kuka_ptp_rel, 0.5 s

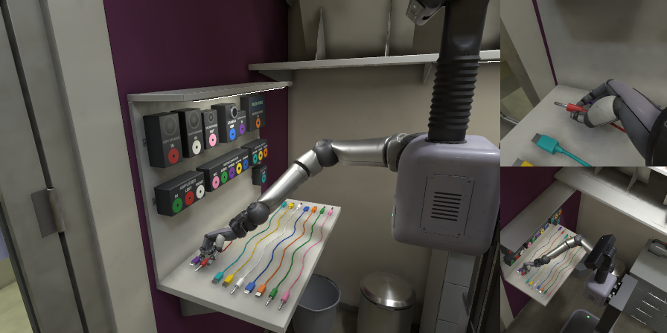R joints 84 27 62 81 0 12 -21, 595 68 28, 4 77 -64, 100 -5 0, 3, tips 13 27 105, 13 49 106, 5 37 56, -8 34 50. Torso joints 803. Base. Camera 143 675 534, 42 -86 -30, -90 -43 -4

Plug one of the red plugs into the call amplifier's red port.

PTP_REL {A1 0.30, A2 0.10, A3 -0.18, A4 0.47, A5 0.13, A6 0.25, A7 0.06}
GRIP(0.0)
